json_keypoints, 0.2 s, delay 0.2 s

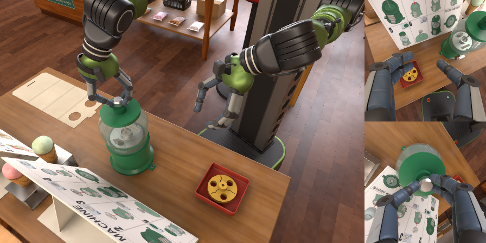R 674 -34 1045, -15 8 -98, -89 41 17, 18, tips 0 -18 144, 12 16 145, -12 18 146. L 557 178 1072, 61 -12 -79, -19 -98 0, 44, tips 0 31 145, 12 -30 147, -12 -30 147. Base. Camera 873 438 1502, -45 -49 -75, -74 67 0
{"right": {"points": [692.1, -43.5, 1163.6, 690.6, -41.9, 1042.2, 656.4, -26.1, 1048.8], "thumb": [0.0, -18.2, 143.7], "index": [11.5, 16.5, 145.2], "middle": [-11.5, 17.8, 145.9]}, "left": {"points": [484.1, 191.8, 1166.5, 550.8, 146.5, 1072.2, 562.9, 209.1, 1072.1], "thumb": [0.0, 30.7, 145.2], "index": [11.5, -30.2, 146.9], "middle": [-11.5, -30.2, 147.0]}, "base": [0.0, 0.0, 0.000]}

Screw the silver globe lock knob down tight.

{"right": {"points": [671.1, -55.3, 1164.6, 671.6, -46.9, 1044.3, 671.4, -24.0, 1048.2], "thumb": [0.0, 15.0, 124.9], "index": [11.5, -7.6, 133.9], "middle": [-11.5, -9.0, 133.5]}, "left": {"points": [482.8, 191.6, 1167.2, 549.6, 146.1, 1072.9, 561.7, 209.0, 1072.8], "thumb": [0.0, 31.1, 145.2], "index": [11.5, -29.9, 146.9], "middle": [-11.5, -30.1, 147.1]}, "base": [-0.1, 0.0, 0.000]}
